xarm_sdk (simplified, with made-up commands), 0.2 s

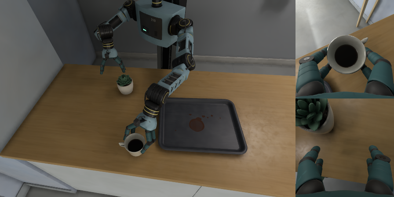R 501 41 73, 21 21 -95, 72 -69 1, 112, tips 18 -66 131, 19 66 131, -19 66 131, -19 -66 131. L 729 488 83, 67 8 -74, 11 -99 0, 73, tips 19 49 131, 19 -41 131, -19 -32 131, -19 40 131. Camera 889 745 716, -44 -47 -77, -69 73 -5
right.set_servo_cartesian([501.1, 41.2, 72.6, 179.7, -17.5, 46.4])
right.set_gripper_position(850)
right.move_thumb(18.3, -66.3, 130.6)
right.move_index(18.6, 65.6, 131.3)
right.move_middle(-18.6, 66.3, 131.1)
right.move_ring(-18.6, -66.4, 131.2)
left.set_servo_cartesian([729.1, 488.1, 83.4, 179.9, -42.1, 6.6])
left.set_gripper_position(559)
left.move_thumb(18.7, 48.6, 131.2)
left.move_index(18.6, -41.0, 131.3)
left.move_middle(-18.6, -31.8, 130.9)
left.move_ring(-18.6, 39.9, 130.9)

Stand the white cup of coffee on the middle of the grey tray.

right.set_servo_cartesian([500.8, 41.3, 72.6, 179.7, -17.5, 46.4])
right.set_gripper_position(849)
right.move_index(18.6, 66.5, 131.2)
right.move_middle(-18.6, 66.8, 131.1)
right.move_ring(-18.6, -66.6, 131.1)
left.set_servo_cartesian([684.4, 506.6, 102.9, 180.1, -42.2, 16.3])
left.set_gripper_position(447)
left.move_thumb(18.6, 28.6, 131.2)
left.move_index(18.6, -8.2, 124.8)
left.move_middle(-18.6, -0.4, 121.1)
left.move_ring(-18.6, 7.5, 123.9)
